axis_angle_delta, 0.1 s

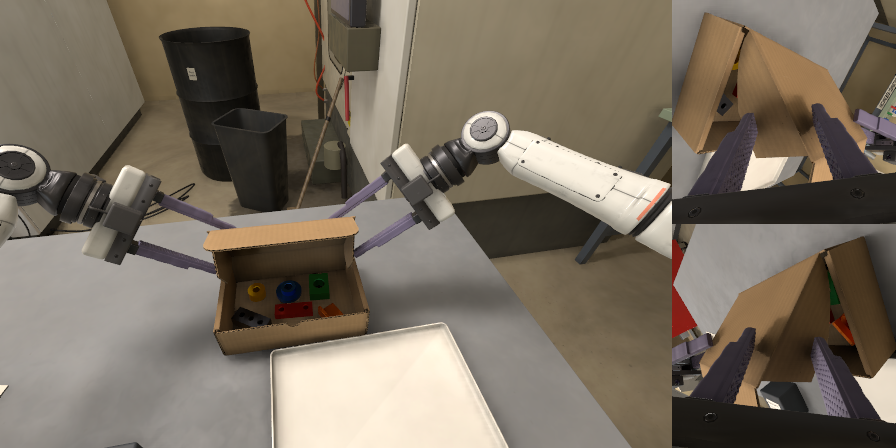R 558 -108 166, 6 76 -64, -54 -52 -66, 61. L 561 109 167, 4 -77 -63, 53 -52 67, 60. Base. Head -10 40. Camera 154 -15 535, 76 -13 -64, -17 -98 0

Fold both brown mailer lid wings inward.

right position: -1.5 -0.5 -1.7; rotation: -0.05 -0.55 0.83 10.8; gripper: 5.8
left position: -1.4 0.6 -1.7; rotation: 0.04 -0.56 -0.82 10.9; gripper: 6.0
head: 0.1 -0.1
